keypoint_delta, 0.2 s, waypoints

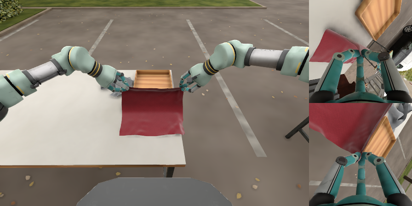R 137 427 528, -46 83 30, -11 -39 91, 0, tips 0 -7 148, 7 5 149, -4 6 148. L -133 429 528, 59 76 28, 10 -41 91, 0, tips 0 10 145, 7 -5 144, -4 -4 144. Base. Head 0 45. Camera 1397, 0 71 70, 100 0 0

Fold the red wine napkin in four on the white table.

R500503503501503493499497506t500515492i482488488m516487488 L500503502499503497500499505t500492496i491506494m508506494 B500500500 E500500
